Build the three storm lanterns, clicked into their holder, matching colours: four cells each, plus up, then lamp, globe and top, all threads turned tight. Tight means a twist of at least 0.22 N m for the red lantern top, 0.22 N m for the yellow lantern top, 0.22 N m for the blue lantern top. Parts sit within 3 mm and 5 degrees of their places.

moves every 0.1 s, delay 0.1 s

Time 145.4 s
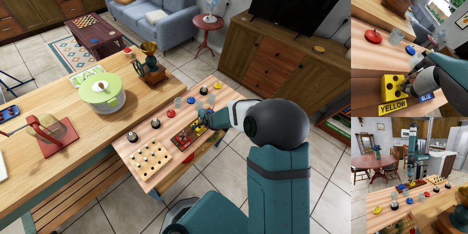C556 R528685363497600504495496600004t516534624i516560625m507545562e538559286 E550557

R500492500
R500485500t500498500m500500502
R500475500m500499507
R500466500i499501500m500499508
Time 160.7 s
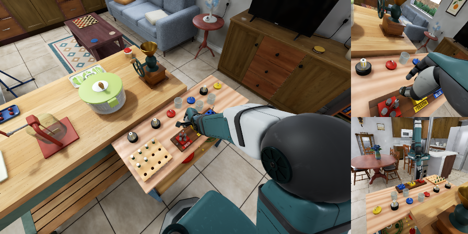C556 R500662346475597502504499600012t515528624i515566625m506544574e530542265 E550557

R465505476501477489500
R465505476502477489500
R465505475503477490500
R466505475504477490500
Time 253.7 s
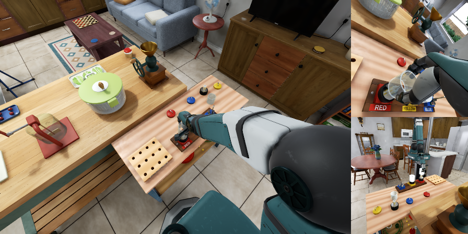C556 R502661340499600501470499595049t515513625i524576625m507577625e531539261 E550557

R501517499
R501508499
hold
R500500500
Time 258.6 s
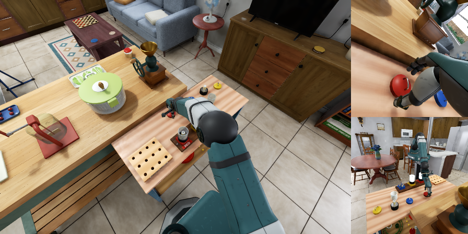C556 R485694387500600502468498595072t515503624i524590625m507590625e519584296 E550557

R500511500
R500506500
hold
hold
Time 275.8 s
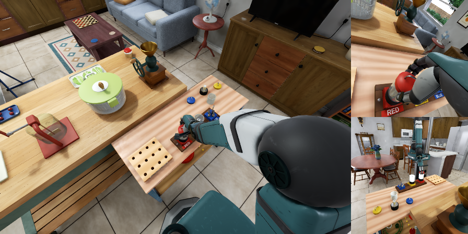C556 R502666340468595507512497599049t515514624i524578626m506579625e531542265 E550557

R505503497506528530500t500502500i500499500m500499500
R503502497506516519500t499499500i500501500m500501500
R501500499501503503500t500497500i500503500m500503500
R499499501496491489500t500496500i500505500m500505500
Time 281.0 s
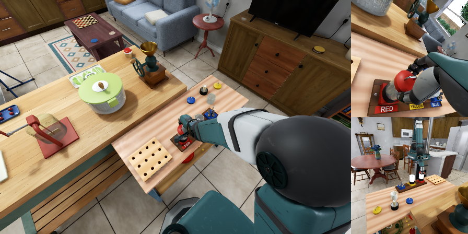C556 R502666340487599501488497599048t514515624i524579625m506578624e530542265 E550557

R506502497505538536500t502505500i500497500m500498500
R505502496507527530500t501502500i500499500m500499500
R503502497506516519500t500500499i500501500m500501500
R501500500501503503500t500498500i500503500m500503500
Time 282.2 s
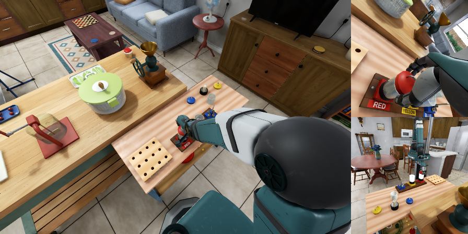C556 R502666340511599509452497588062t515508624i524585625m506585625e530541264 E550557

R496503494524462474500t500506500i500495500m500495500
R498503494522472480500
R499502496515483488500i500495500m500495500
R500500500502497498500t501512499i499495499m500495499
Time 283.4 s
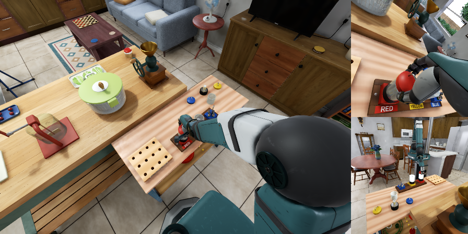C556 R502666340487599501488497599048t515516624i525578626m507580625e530542265 E550557

R506503497505538536500t501504500i499498500m500498500
R505502497507527529500t500502500i500499500m500499500
R503502497506517520500t500499500i500501500m500501500
R502501498504508511500t500498500i500503500m500503500
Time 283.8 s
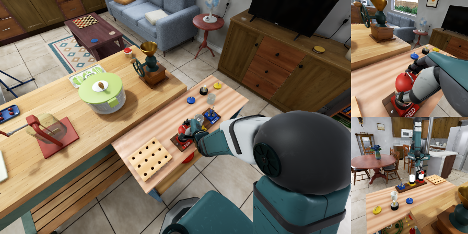C556 R503666340448582522536498593050t515514625i524579626m507580625e531543268 E550557

Rt500496500i500505500m500505500
Rt500494499i500506499m500506500
R500500500500500500500t500496499m500502500
Rt500498500i499501500
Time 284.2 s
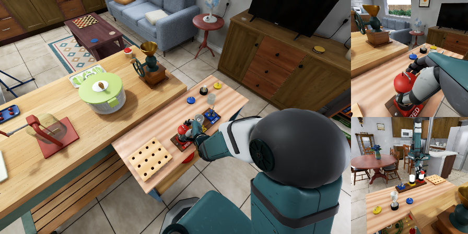C556 R503666340444578527541498591061t515510624i525585625m507586625e531545270 E550557

hold
hold
hold
R499499501497495493500
R498498502494488484500
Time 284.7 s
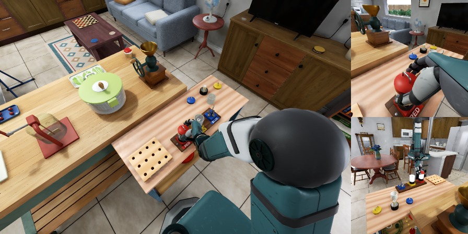C556 R503666340444578527541498591061t515509625i524585626m507585625e531545270 E550557

R496497503493477474500
R495497503494467466500
R495498502498461465500
R494499501503458466500
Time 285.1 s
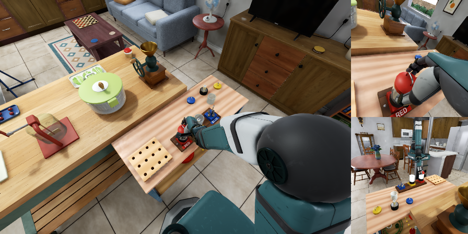C556 R502666340471596505508497600061t515509625i524585626m507585625e531542266 E550557

R494499499509456468500
R495500496514456470500
R496501494520459472500
R497502494524462474500t500505500i500496500m500495500
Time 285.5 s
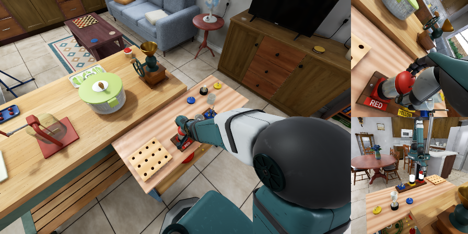C556 R502666340516598514445497583061t515509625i524585626m507585625e529542264 E550557

R498503495521472480500
R499502496515484488500i500496500
R500501499503497498500t500505500m500498500
R501499502490510507500t501518497i500492499m500492498
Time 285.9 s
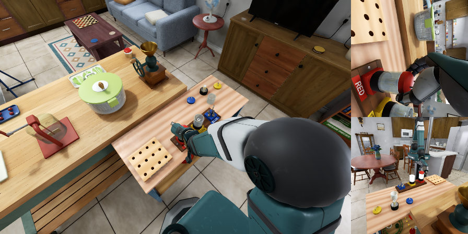C556 R502666339529581551414498552053t515513625i524581626m507581625e526542265 E550557

R502498505481523517500t502529494i499486498m499486497
R502497506476534524500t503526494
R503497505478540528500t503520496i499489498m499488498
R504498504483543529500t503514498i499492499m500491499
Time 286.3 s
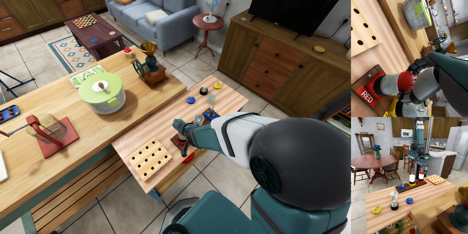C556 R502666340518597516441497581048t514516624i524579626m506579625e529542264 E550557

R505499502489544531500t502510499i500494499m500493499
R505501500495543533500t502508500i500496500m500495500
R505502498500541535500t501507500i500497500m500496500
R506503496504538536500t501505500i500498500m500498500
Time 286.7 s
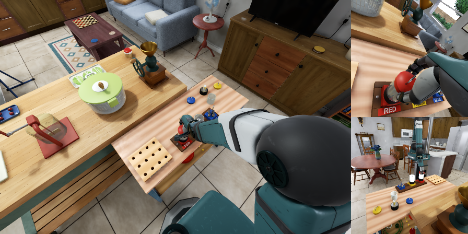C556 R502666340480598502496497600049t514514624i524578625m506579625e531542265 E550557

R505503496506528530500t500502500i500499500m500499500
R503502498506516519500t500499500i500501500m500501500
R501500500502503503500t500497500i500503500m500503500
R499499501497491488500t501495500i500505500m500505500
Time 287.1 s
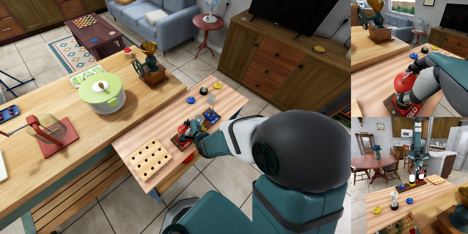C556 R503666340446581524539499592052t514513625i524579626m506580625e531544269 E550557

R496498502494478475500t501495500i500505500m500505500
R495497503494467466500t501497500m500503500
R494497503498460464500m500501500
R494498501502457466500
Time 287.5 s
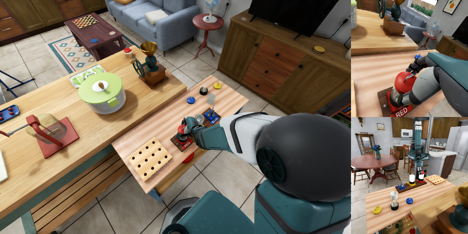C556 R502666340471596506508497600062t515508625i524585626m506585625e531542266 E550557

R494499498508457468500
R495500496514457470500t500501500
R496502495520458472500
R497503494524462474500t500504500i500496500m500495500
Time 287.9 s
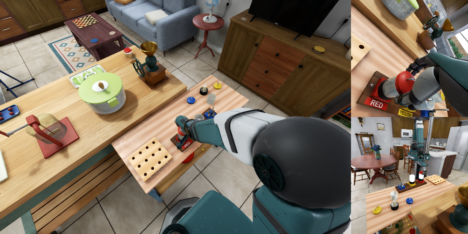C556 R502666340516598513445497583062t515508625i524585626m506585625e529542264 E550557

R498502494522472480500
R499501496515483488500t500504500i500496500m500495500
R500501499503497498500t500503500i500497500m500498500
R501500502490510507500t501517498i499492499m500492498
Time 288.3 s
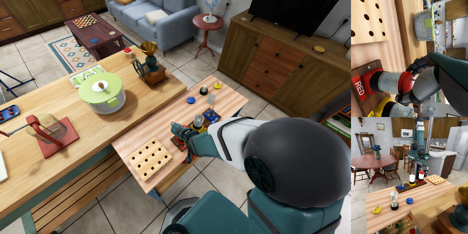C556 R502666339529581551414498552055t515511625i524581626m506581625e526542265 E550557

R502498505480523517500t503534491i498484497m499483495
R502497506476534524500t504539488i498482496m499481494
R503497505479540528500t503530492i499486497m500485496
R504498504483543529500t503521496i499490499m500490498
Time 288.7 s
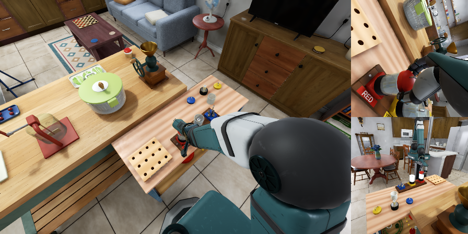C556 R502667340521595521435497576047t514517624i524579625m506578624e528542264 E550557

R504498502489544531500t503513498i499494499m501494499
R505500500495543533500t503506499i499497499m501497500
R505501498501541535500t502503500i499498500m501498501
R506502497505538536500t501502500i499499500m500499500
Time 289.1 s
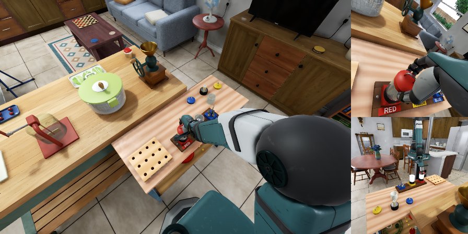C556 R502666340481598502496497600048t515516624i524580625m506578624e531542265 E550557

R505502497506528530500t500502500i500499500
R503502497506517521500t500501500i500501500m499501499
R502502498504508510500t500499500i501503500m500503500
Rt501496500i500505500m500505500
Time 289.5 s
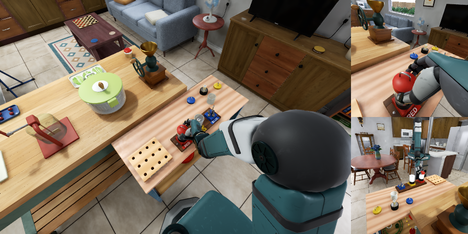C556 R503666340446580525539498592051t514514624i524581625m506579624e531544269 E550557

Rt501493500i500506500m500507501
R500500500500500500500t501494500i500502500m500504501
Rt501498500
hold
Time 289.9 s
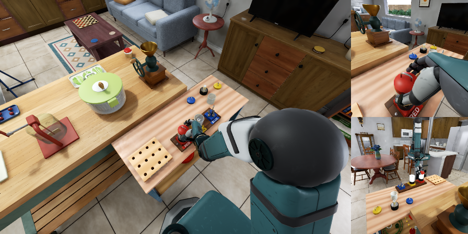C556 R503667340444578527541498591063t515508624i524586625m506585625e531545270 E550557

R500499500499499499500t500501500
R499499501497495493500t500501500
R498498502495488485500
R496497503494477474500
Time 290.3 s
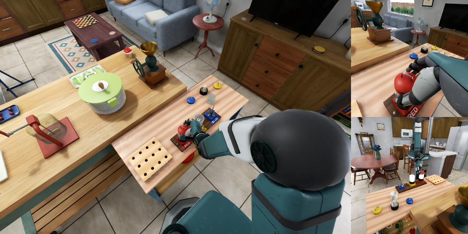C556 R503667340449583521535498593062t515508624i524585625m506585625e531544269 E550557

R495497503494467467500
R494497502498461465500
R494498501503458466500
R495499499508457468500
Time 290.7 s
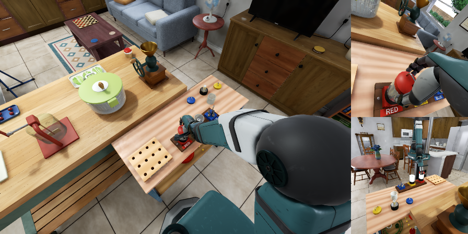C556 R502666340489599501484497599062t515508624i524585625m506585625e531542265 E550557

R495501496513457470500
R496502495520458472500
R497502494524462474500t500505500i500495500m500495500
R498502494522472480500
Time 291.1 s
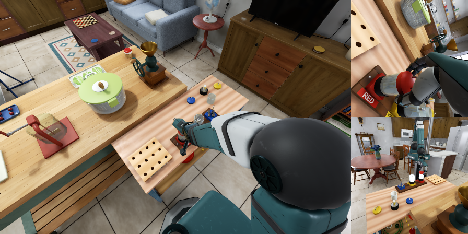C556 R502666340525592531427497568062t515508624i524585625m506585625e528542264 E550557

R499502496516483488500t500505500i500495500m500495500
R500501500503497498500t501513499i499494500m500494499
R500499502490510507500t502528495i498487498m500488497
R501497505480523517500t503535491i498483497m500484495
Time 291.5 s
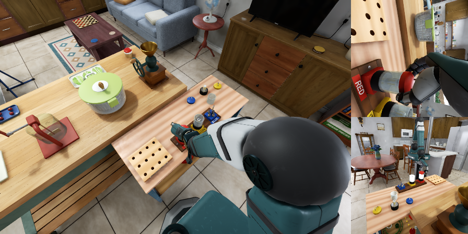C556 R502667339529583548416498554051t515514624i524580626m506580625e526543265 E550557

R502497506476534524500t503527494i499487498m500488497
R503497505479540528500t503521496i499489498m500490498
R504499503483543529500t503515498i499492499m500492499
R505500502489544531500t502511499i499495500m500494500
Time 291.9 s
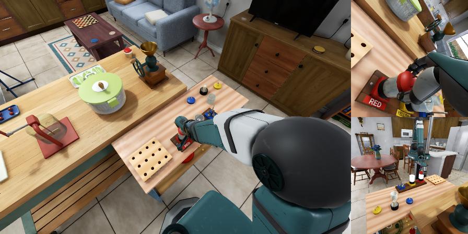C556 R502666340509599508455497589048t514516624i525578625m506579625e529542264 E550557

R506501500495544533500t502508499i499496500m500496500
R506502498500542535500t501506500i499497500m500497500
R506503497505537536500t501504500i499498500m500498500
R505503497507527529500t500502500i500499500m500499500
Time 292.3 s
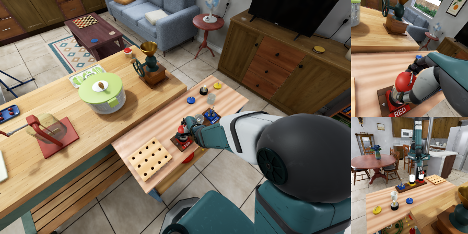C556 R502666340462592510519497598049t515515624i524578626m506579625e531542266 E550557

R503502497506516519500t500499500i500501500m500501500
R501500499501503504500t500497500i500503500m500503500
R499499502496491489500t500496500i500505500m500505500
R496498503494478475500t500494500i500506500m500506500
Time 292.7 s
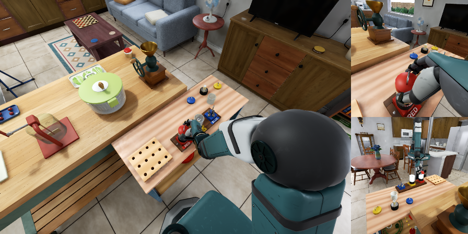C556 R503667340449583521536498593054t515512625i524581626m506581625e531544269 E550557

R495497503494466466500t500496500i500504500m500503500
R494497502498460464500t500498500i499501500
R494498500503458466500m500499500
R495499498508457469500t500501500
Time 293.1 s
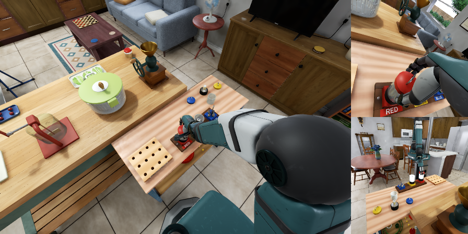C556 R502667340490599501484497599062t515508625i524585626m506586625e530542265 E550557

R495500497514457470500
R496502495520458472500
R497503494524462474500t500504500i500497500m500495500
R498502495521472480500
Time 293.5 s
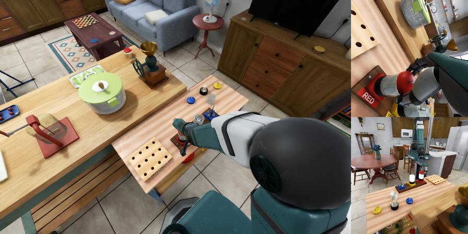C556 R502667340525592531427497568061t515509625i524585626m506585625e528542264 E550557

R499502496515483488500t500504500i500496500
R500501499503497498500t500501500i500500499m500499500
R501499502491509507500t501513498i500494499m500494498
R502497505481523517500t502530493i499486498m500485496
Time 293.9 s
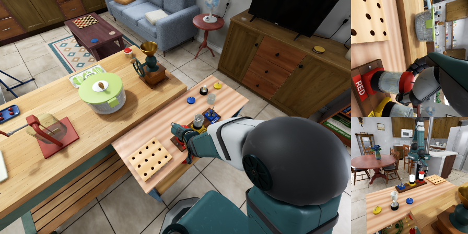C556 R502667339529583548416498554053t515513625i523581625m506580625e526543265 E550557

R502497506476534524500t503539489i499481497m500481495
R503497505478540528500t503530493i499486498m500485497
R504498504483543529500t503521496i499491499m499489498
R505499501489544531500t503514498i499495499m499493499
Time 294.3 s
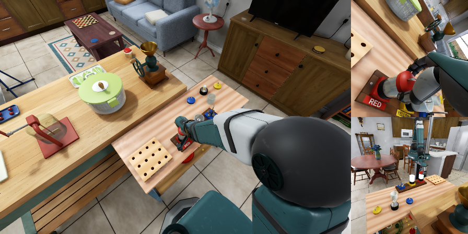C556 R502667340509599508455497589048t514516624i524578625m507579624e529542265 E550557

R505500499494543533500t503509499i500497500m499495500
R505502498500542535500t502506499i500498500m500496500
R506503497504538536500t501504500i500499500m500498500
R505503497506528530500t500502500i500499500m500499500
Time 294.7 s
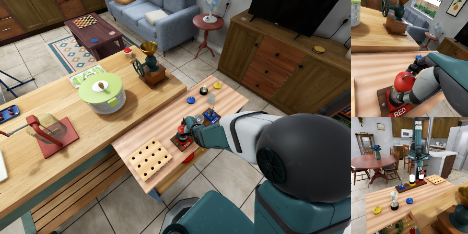C556 R502667340462592510519497598050t515515624i524580625m506580625e531542266 E550557

R503502497507517521500t500499500i500501500m500501500
R502501498504508510500t500498500i500503500m500503500
Rt500496500i500505500m500505500
R500500500t501493500i500506500m500506500
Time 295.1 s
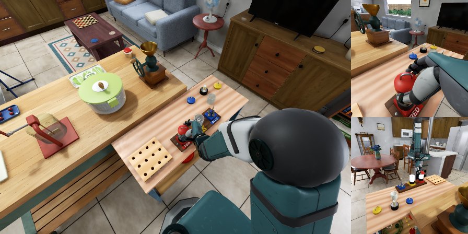C556 R503667340444578527541498591056t514512624i524583625m506583625e531545270 E550557

Rt501496500i500502500m500502500
hold
hold
R499499501498495493500t500501500
R498498502495488485500
